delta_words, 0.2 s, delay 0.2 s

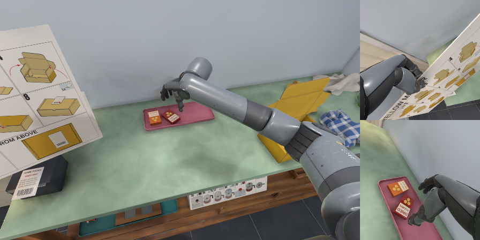R -29 475 542, -1 100 5, -69 -4 72, 80, tips 17 -1 124, 28 95 125, 6 95 125, -17 95 121. L -438 131 267, -2 96 -30, 43 -26 -87, 0, tips 17 -39 123, 24 -53 124, 6 -51 124, -13 -51 121. Base. Camera 1394, 0 73 68, 100 0 0

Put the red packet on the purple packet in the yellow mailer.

R left 9 down 36 away 1 ccw 1 tipleft 1t499500500i500499500m500500500r500500500 L right 1 up 1 near 1t504469485i499517491m500513492r500502499 B500500500
